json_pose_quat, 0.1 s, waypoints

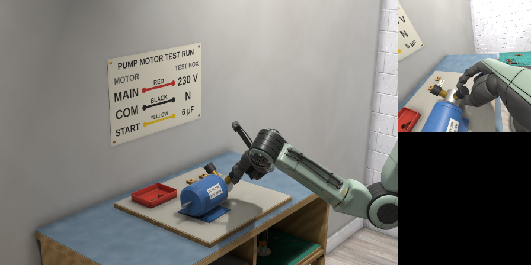R 626 17 120, 70 -14 -71, -25 -97 -6, 0, tips 3 43 148, 37 69 149, 8 54 84, -14 50 75. Base. Camera 38 1484 751, 42 -86 -30, -90 -44 0
{"arm": {"position": [0.626, 0.017, 0.120], "rotation": [0.021, 0.915, -0.127, 0.383], "gripper": 0.000, "thumb": [0.003, 0.043, 0.148], "index": [0.037, 0.069, 0.149], "middle": [0.008, 0.054, 0.084], "ring": [-0.014, 0.050, 0.075]}, "base": [0.000, 0.000, 0.000]}

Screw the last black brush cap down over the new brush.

{"arm": {"position": [0.626, 0.016, 0.120], "rotation": [0.023, 0.914, -0.124, 0.385], "thumb": [0.017, 0.051, 0.148], "index": [0.031, 0.057, 0.146], "ring": [-0.014, 0.050, 0.074]}}
